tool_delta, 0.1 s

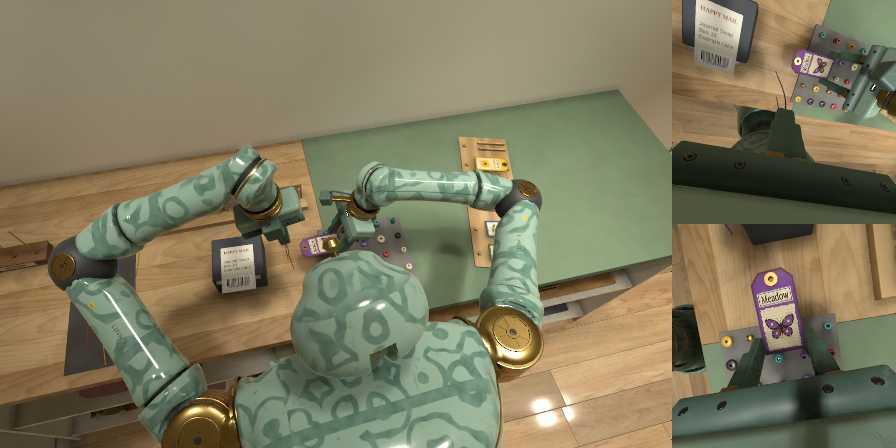R 21 863 464, -39 91 -12, -27 1 96, 49. L -85 704 382, 17 98 4, 95 -18 27, 0. Base. Camera 964, 2 86 51, 100 -2 0

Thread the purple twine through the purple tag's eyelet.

R500500500500500500491 L500500500500500500501 B500500500
